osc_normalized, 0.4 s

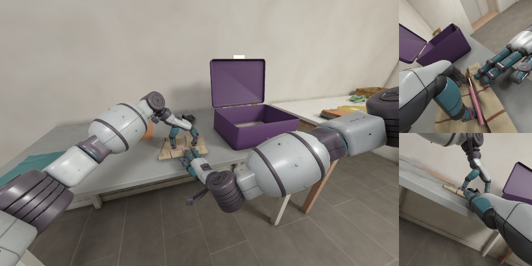R 726 -129 749, 46 11 -88, 89 -2 46, 35, tips 73 128 92, 38 178 119, 6 189 126. L 892 -121 821, 1 -3 -100, -3 100 -3, 79, tips 21 -9 153, 30 -108 155, 6 -108 155. Base. Head -16 28. Camera 278 -25 1212, 85 -24 -47, -28 -96 0

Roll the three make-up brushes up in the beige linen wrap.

[0.000, 0.000, 0.000, 0.000, 0.000, 0.000, 0.43, 0.000, 0.000, 0.000, 0.000, 0.000, 0.000, 0.008, -0.004, 0.000, 0.000, 0.000, 0.000, 0.000, 0.000, 0.000, -0.32, 0.000, 0.000, 0.000, 0.000, 0.000, 0.000, 0.000, 0.000, 0.000, 0.000, 0.000, 0.000, 0.000, 0.000]
